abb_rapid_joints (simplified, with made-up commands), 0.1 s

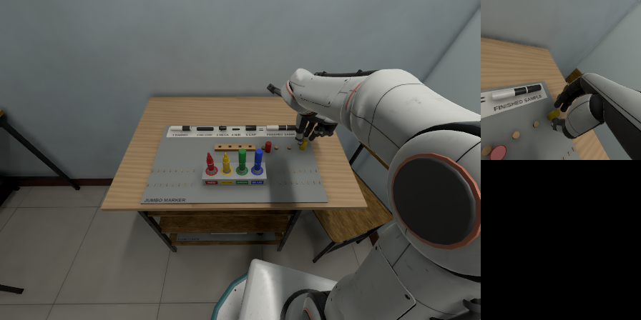R joints -19 6 113 -57 55 66, 609 86 890, 0 0 -100, 80 -59 0, 26, tips 21 43 177, 34 90 178, 9 90 178, -14 57 94, -30 56 85. Torso joints 374. Camera 15 176 1435, 61 16 -78, 26 -97 0
MoveAbsJ [-18.8,5.5,112.7,-56.6,54.8,66.2], v10, fine, tool0;
g_MoveTo 26.0;
Set_thumb [21.4,42.7,176.5];
Set_index [33.7,89.7,177.9];
Set_middle [9.1,90.3,177.7];
Set_ring [-14.1,57.3,93.6];
Set_little [-30.4,55.5,84.6];
Set_torso [373.6];

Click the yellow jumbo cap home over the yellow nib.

MoveAbsJ [-18.8,6.4,113.5,-57.3,53.3,68.3], v80, fine, tool0;
g_MoveTo 25.7;
Set_thumb [21.6,43.2,176.7];
Set_index [33.7,89.8,177.9];
Set_middle [9.1,91.0,177.9];
Set_ring [-14.2,57.3,93.1];
Set_little [-30.1,55.7,84.6];
